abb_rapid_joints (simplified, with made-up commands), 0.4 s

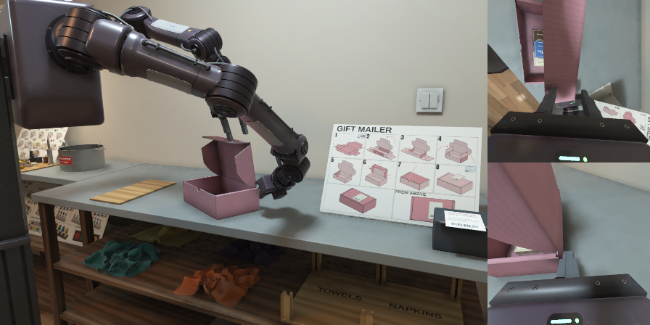R joints 66 37 -100 54 -29 47 37, 592 -143 49, 8 82 -57, 100 -10 0, 0. L joints 114 -8 -114 78 -65 12 82, 533 -102 249, 30 -3 -95, 95 -9 30, 47. Torso joints 846. Base. Camera -149 -1012 378, 60 78 -19, 79 -62 -2
T_ROB_R: MoveAbsJ [66.1,36.8,-100.0,54.2,-29.2,46.9,36.9], v10, fine, tool0;
T_ROB_R: g_MoveTo 0.0;
T_ROB_L: MoveAbsJ [114.2,-7.6,-114.2,78.1,-64.7,11.5,81.9], v10, fine, tool0;
T_ROB_L: g_MoveTo 47.0;
Set_torso [846.4];
Set_base [0.0,0.0,0.0];

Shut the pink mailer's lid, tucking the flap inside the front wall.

T_ROB_R: MoveAbsJ [66.1,36.7,-100.0,54.1,-29.3,46.9,36.9], v10, fine, tool0;
T_ROB_L: MoveAbsJ [108.6,-7.3,-114.3,81.1,-65.1,11.9,84.0], v200, fine, tool0;
T_ROB_L: g_MoveTo 67.9;
Set_base [0.0,0.1,0.0];
